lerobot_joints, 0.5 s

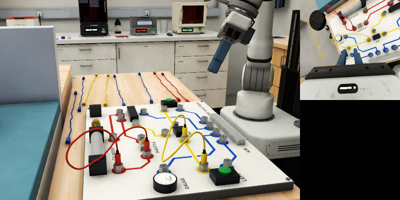R joints -57 11 92 -23 60 85, 425 422 255, 45 7 -89, -29 -93 -22, 22. Torso joints 393. Base. Camera 701 1074 402, -18 -93 -31, -98 19 0
{"j1.pos": -56.9, "j2.pos": 11.3, "j3.pos": 91.5, "j4.pos": -22.9, "j5.pos": 60.4, "j6.pos": 85.0, "grip.pos": 20, "t1.pos": 393.3, "forward.pos": 0.0, "left.pos": 0.0, "turn_left.pos": 0.0}

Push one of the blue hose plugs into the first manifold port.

{"j1.pos": -40.2, "j2.pos": 0.2, "j3.pos": 104.8, "j4.pos": -2.9, "j5.pos": 55.3, "j6.pos": 76.2, "grip.pos": 20, "t1.pos": 393.2, "forward.pos": 0.1, "left.pos": 0.0, "turn_left.pos": 0.0}
